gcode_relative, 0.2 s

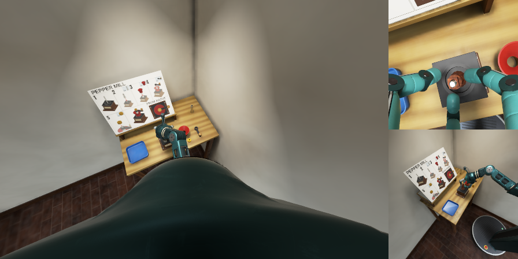R 513 151 147, 47 17 -87, -35 -87 -36, 35, tips 0 -27 151, 22 13 151, -22 13 151. Base. Camera 96 -5 875, 50 -4 -87, -8 -100 0

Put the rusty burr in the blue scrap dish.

G91 G1 X-0.1 Y0.3 Z-18.6 A-0.2 B-0.1 C0.0 S43.0
M100 (thumb) 0.0 -3.9 1.2
M100 (index) 5.3 3.0 1.9
M100 (middle) -5.5 3.1 1.9
